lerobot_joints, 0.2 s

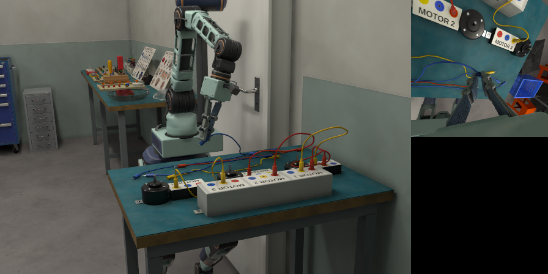R joints -2 17 3 95 -19 71 -22, 503 -48 965, 0 -30 -95, 56 -79 25, 11. Torso joints 219. Base. Camera 1827 -480 1333, -92 30 -26, 32 95 -2
{"j1.pos": -1.6, "j2.pos": 16.5, "j3.pos": 3.3, "j4.pos": 95.0, "j5.pos": -19.3, "j6.pos": 70.8, "j7.pos": -22.4, "grip.pos": 8, "t1.pos": 218.6, "forward.pos": 0.0, "left.pos": 0.0, "turn_left.pos": 0.0}

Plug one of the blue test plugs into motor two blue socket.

{"j1.pos": -1.8, "j2.pos": 15.2, "j3.pos": 3.5, "j4.pos": 95.7, "j5.pos": -16.0, "j6.pos": 64.9, "j7.pos": -17.1, "grip.pos": 0, "t1.pos": 218.6, "forward.pos": 0.0, "left.pos": -0.2, "turn_left.pos": 0.0}
